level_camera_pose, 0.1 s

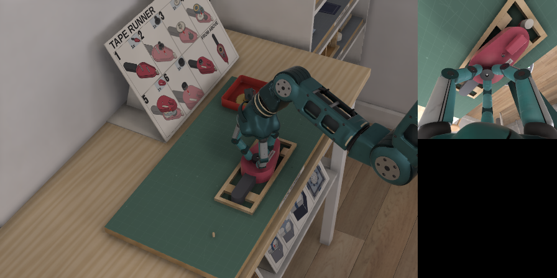R 80 1024 1033, 1 100 0, 94 -1 -33, 22, tips 0 -20 152, 16 9 152, -17 10 152. Camera 1098, -2 68 73, 100 3 0
R520756508501600500594499467022t500500500i500500500m500500500

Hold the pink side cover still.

R520756508500600500587500452008t500500499i499499499m501499500
